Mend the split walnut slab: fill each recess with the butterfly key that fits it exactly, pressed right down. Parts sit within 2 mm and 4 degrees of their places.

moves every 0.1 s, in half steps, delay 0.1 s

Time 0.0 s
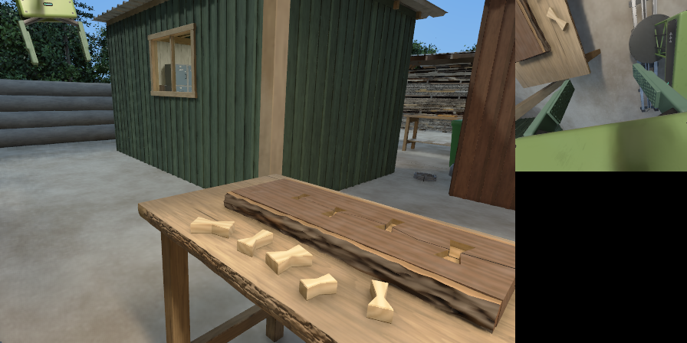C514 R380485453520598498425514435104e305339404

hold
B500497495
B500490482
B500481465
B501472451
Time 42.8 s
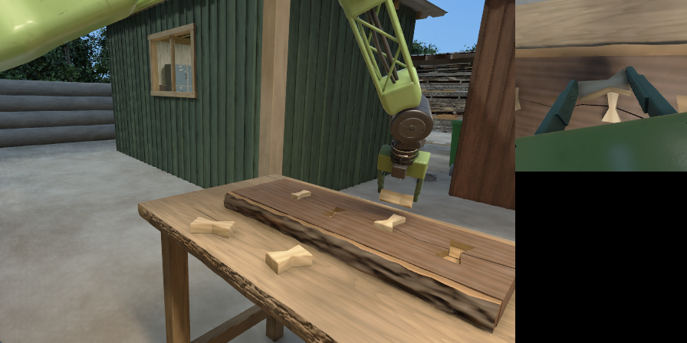C514 R601567455519588544585508448081e521427388

B499430536
B497430537
B495430537
B493430537
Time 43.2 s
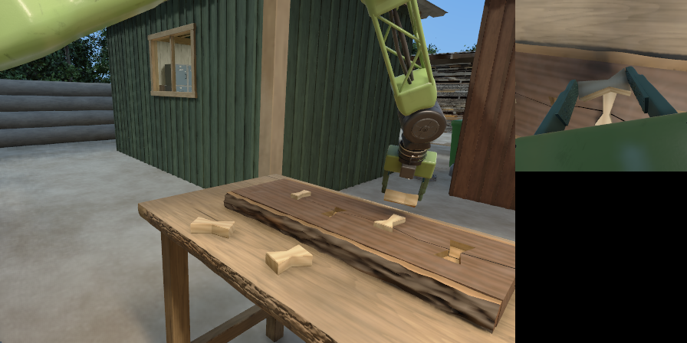C514 R604567456515588545590508456081e529427383

B490430537
B488431537
B487432536
B486434536
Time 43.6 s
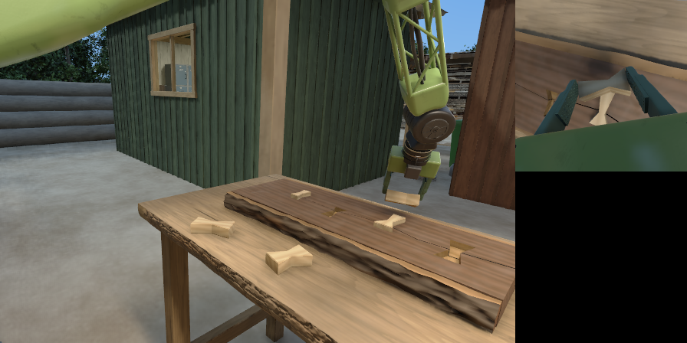C514 R603566456510588547594507467081e538427374

B484436535
B482438534
B482440533
B481443533
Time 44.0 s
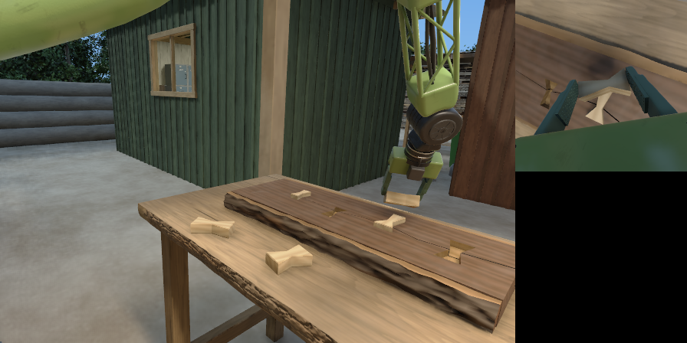C514 R601566453504588548597507477081e545427365

B479446532
B479448530
B480451529
B480455527
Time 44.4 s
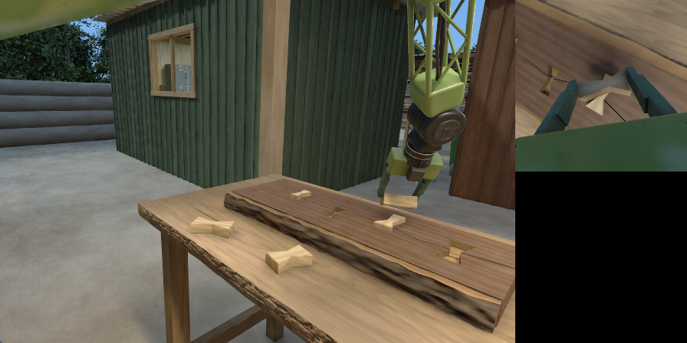C514 R597566449500588548599507487081e549427355

B479458526
B480461524
B482464522
B482468521
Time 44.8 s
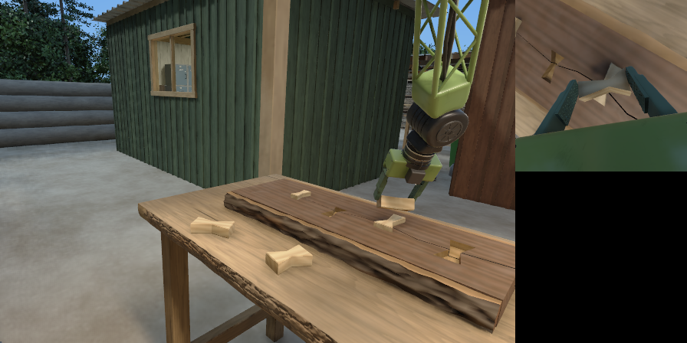C514 R592566444495588548600507496081e553427345

B483472519
B485475517
B487478515
B488481513
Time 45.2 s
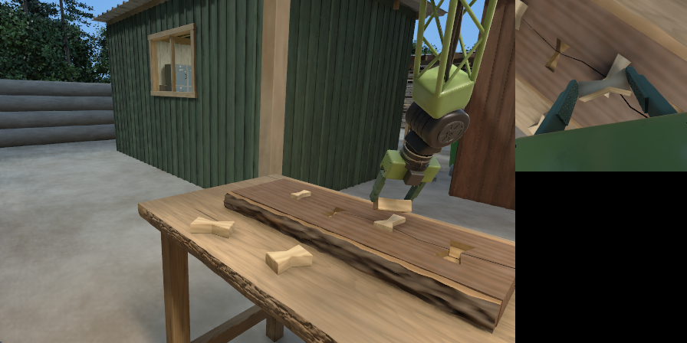C514 R587567440493588547600508502081e554427340

B490485510
B493490508
B497496506
B500499505
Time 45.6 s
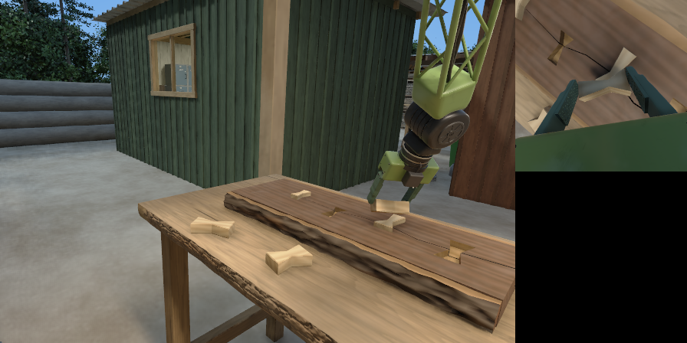C514 R585567438491588547600508505081e554427337

hold
hold
hold
hold
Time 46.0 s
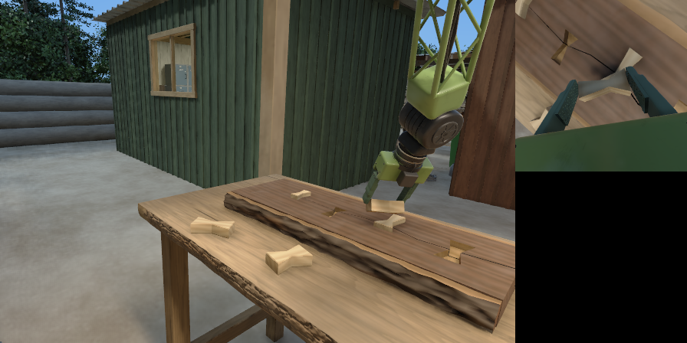C514 R583566439491588547600507505081e553427338

hold
R497500508503496500500
R492502517506490499500
R484504530511484499500
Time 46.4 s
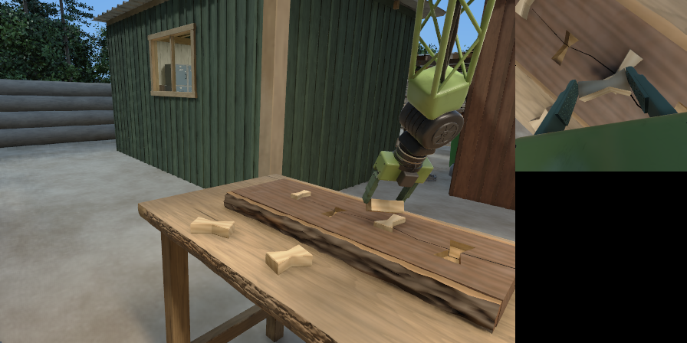C514 R583567440490587548599507508081e553427338

R475504541517478501500
R468504546519474502500
R467504548520472503500
R462506544520470503500
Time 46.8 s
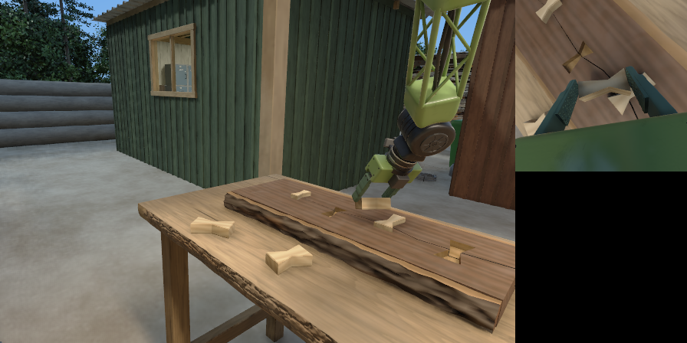C514 R576568450479580556596505528081e554435342

R459506542520470503500
R456508536521472506500
R454508532519472508500
R455510528518472509500
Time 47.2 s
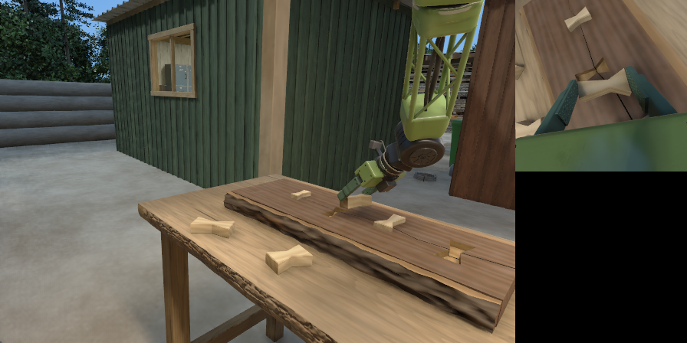C514 R566569459463570561587503550081e555443346

R454512522518472509500
R459516519515476507500
R469516514512480507500
R480516509508488506500
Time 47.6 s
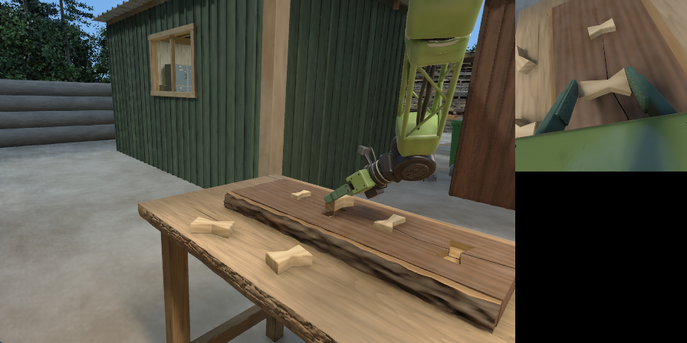C514 R557572463448560560576500565081e555453350

R492518504503494502500
R496510502
hold
hold
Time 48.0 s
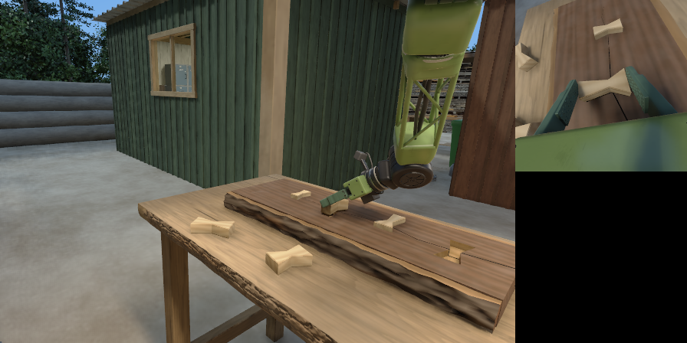C514 R556575464446559560574500567081e556457351

hold
R502502501
R502504501
R500508500
R500510500
R500510500
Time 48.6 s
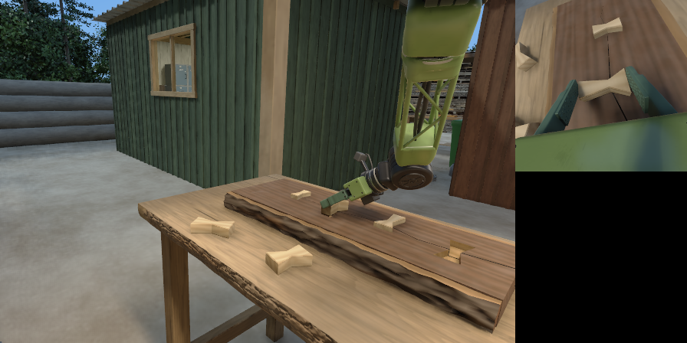C514 R556576464446559560574500567081e556458352

R500510500
R500510500
R500512500
R500512500
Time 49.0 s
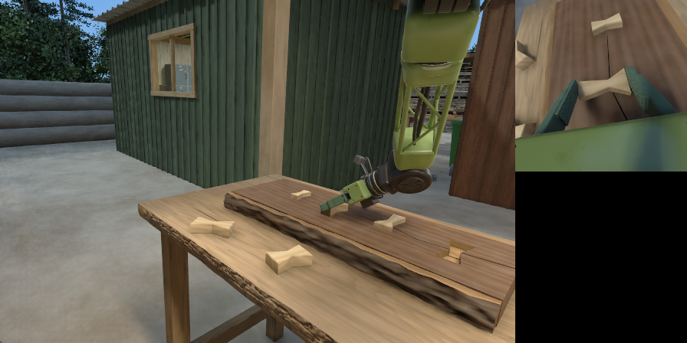C514 R556578464446559560574500567081e556459352

R500510500
R500506500
hold
R500502500
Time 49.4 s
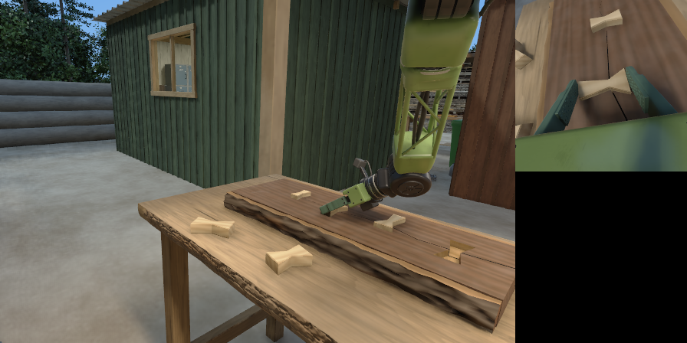C514 R556580464446559560574500567081e556461353

hold
hold
R500502500500500500511
hold
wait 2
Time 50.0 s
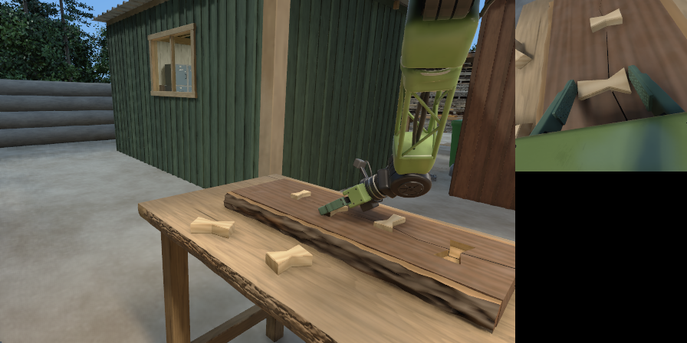C514 R556580464446559560574500567092e556461353

R497492500
R493478499
R474466497500496500500
R445460495500490500500
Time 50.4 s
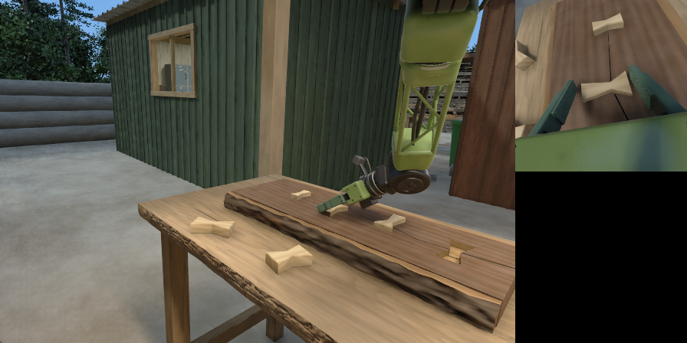C514 R555577464445559560574500567092e556459352

R421466491500484500500
R404478485500480500500
R400490485500478500500
R398500483499476502500
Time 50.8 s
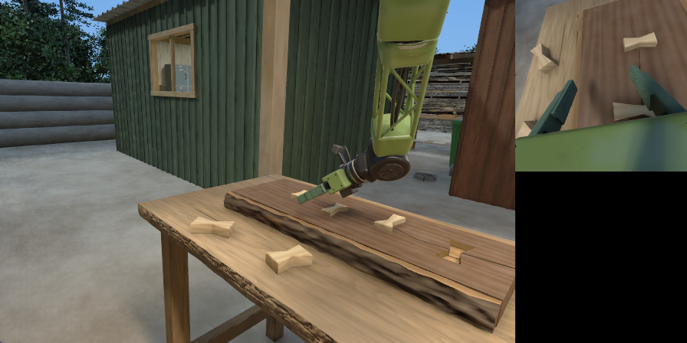C514 R534571461437559551563500578092e545451354

R398504480499476502500
R399506479500476500500
R401508477500476500500
R402514476500476500500
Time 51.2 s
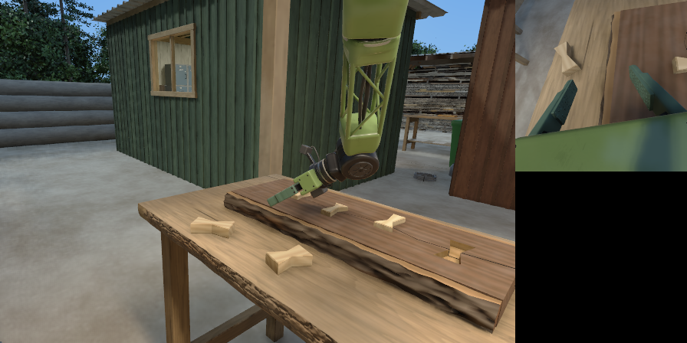C514 R511572457429559539548500588092e533450357

R403516474500476500500
R405516475500476500500
R415516476499478502500
R429516480499482502500
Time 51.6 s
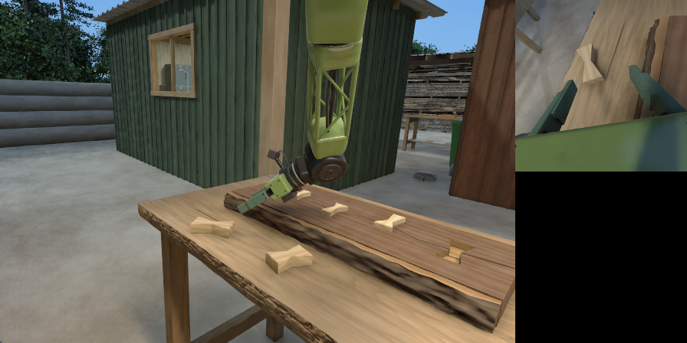C514 R491576452423559526532500595092e522452361

R448512485500486500500
R467508490500490500500
R482504494
hold
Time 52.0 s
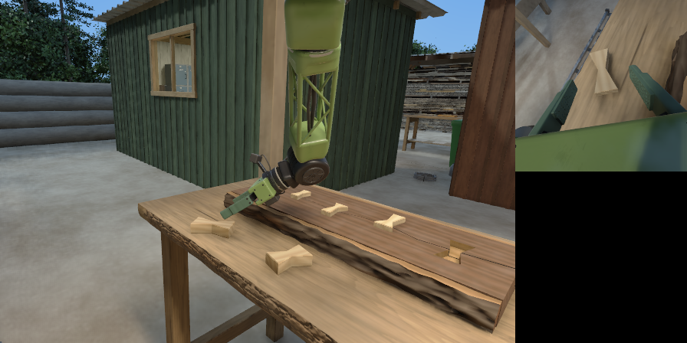C514 R483578449421559520525500597092e518453363

hold
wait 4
R499500502
hold
hold
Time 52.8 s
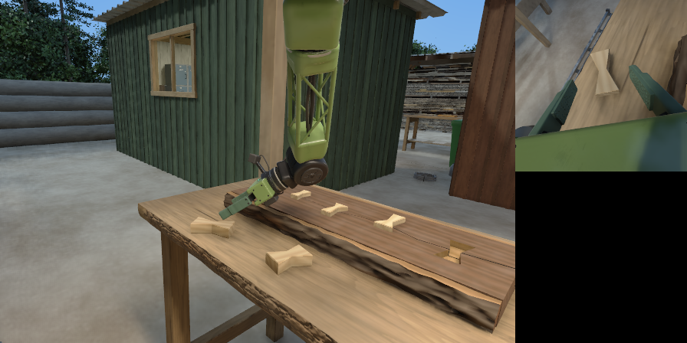C514 R482578449421559520525500597092e517453363

hold
R500518500500500500483
R500536500
R502548501
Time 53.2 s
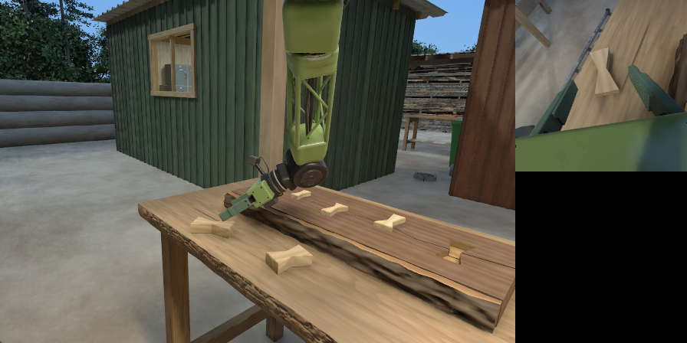C514 R482582449421559520524500597078e517456364

R500546500
R500540500
R500528500
R501514498
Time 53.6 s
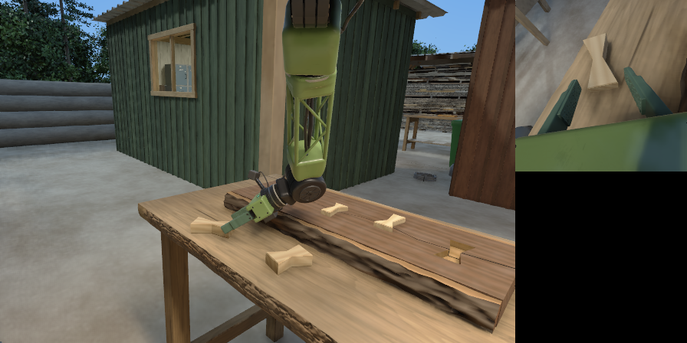C514 R482590449421559520524500597075e518463366

hold
hold
hold
R500500500500500500460
R500500500500500500460
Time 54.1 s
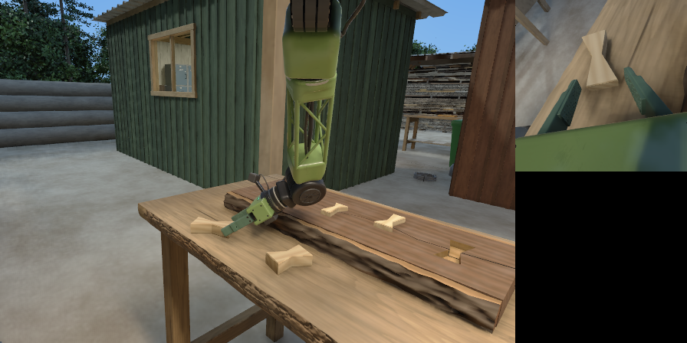C514 R482591449421559520525500597075e518463366

R500500500500500500460
R500500500500500500460
R500500500500500500460
R500500500500500500490
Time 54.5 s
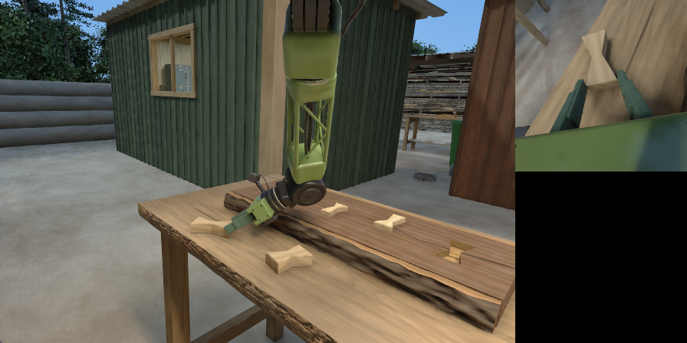C514 R482591449421559520525500597051e518463366

R500500500500500500490
R500500500500500500490
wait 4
R500480500
R506456499501500498500
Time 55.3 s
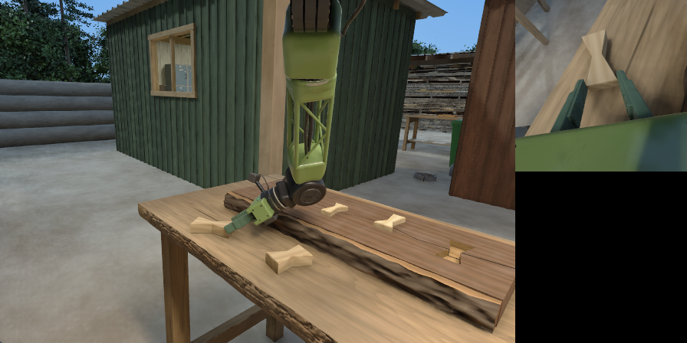C514 R482591449421559520525500597051e518463366

R521432493498508493500
R536422487490516490500
R546430483486520486500
R552448483482524484500
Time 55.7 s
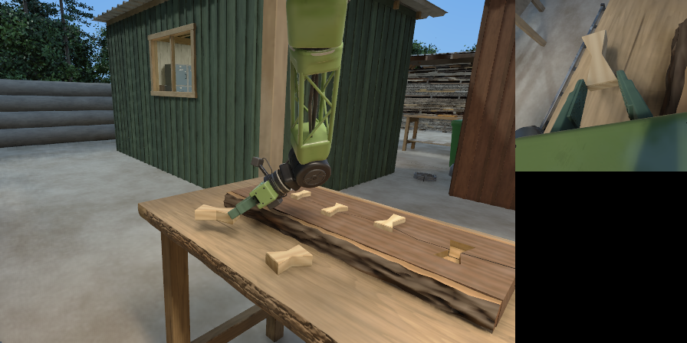C514 R488575447427564523533503594051e519444359

R555464482481528485500
R556470481481530485500
R556478481482530484500
R555482482485530483500
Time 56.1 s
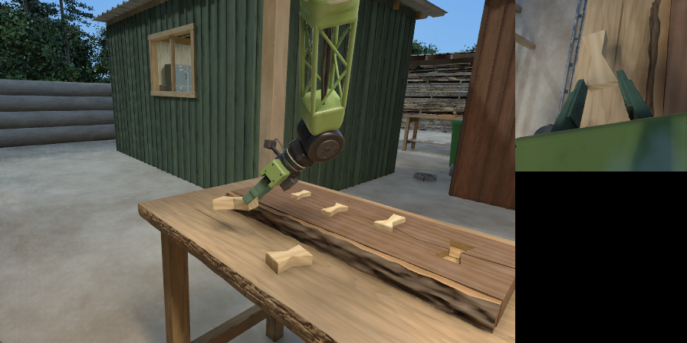C514 R500568443441575528553511584051e521431352

R555484482487532484500
R558486482487532484500
R561488482488532486500
R561490482490534487500
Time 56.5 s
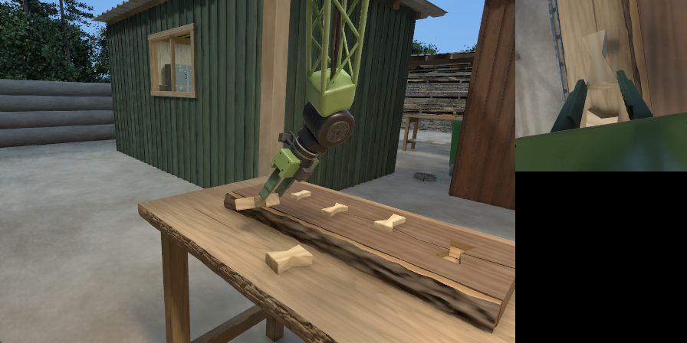C514 R513564439457585532573511567051e522421346

R561490482492534488500
R559490480493534487500
R560492479496536486500
R560496479497536488500
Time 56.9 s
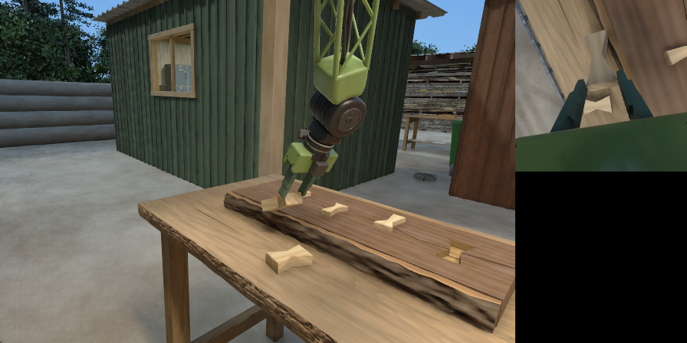C514 R525563435472589535587508548051e523416342

R562496480499536489500
R562496480499536489500
R563496478502536488500
R567496477504534488500
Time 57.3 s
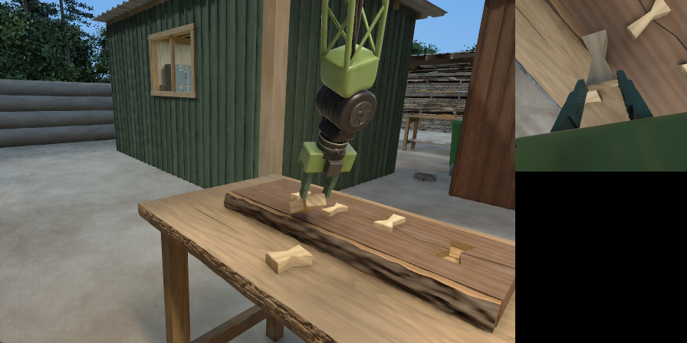C514 R540562430493592539598499518051e525411338

R578498472508528483500
R590498467510524475500
R594500462511524473500
R588504463511526476500
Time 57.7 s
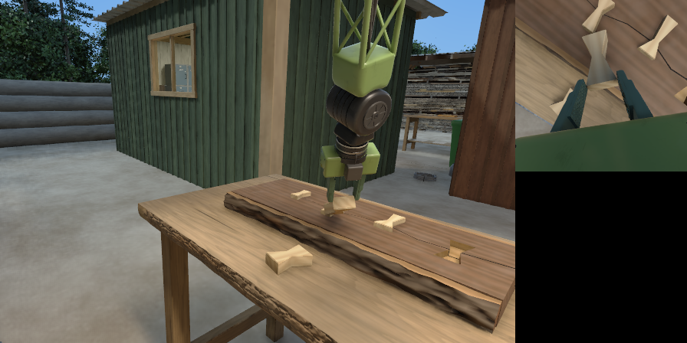C514 R556561424512589544599487499051e528409335

R577506467512528484500
R566506471515532491500
R562506473518532494500
R561508474521532496500
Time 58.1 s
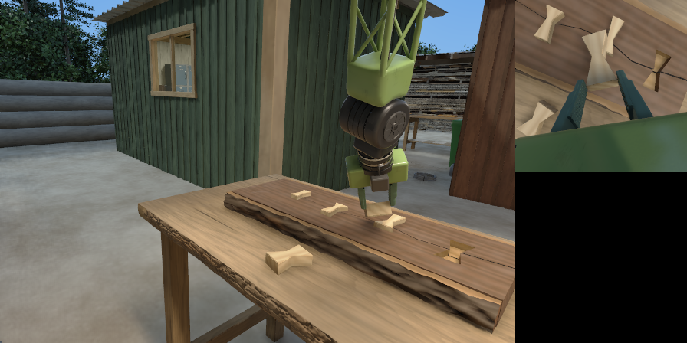C514 R575562416535581547593476472051e534410334

R560508473522530497500
R558508472522530497500
R560510473525528497500
R557516473527526498500
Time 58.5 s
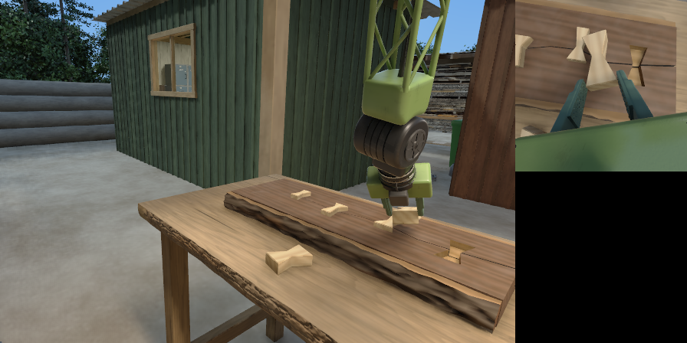C514 R588563410548571551583482447051e541414334

R555520472529526502500
R556524471528524504500
R551534471523520503500
R542542472518516504500
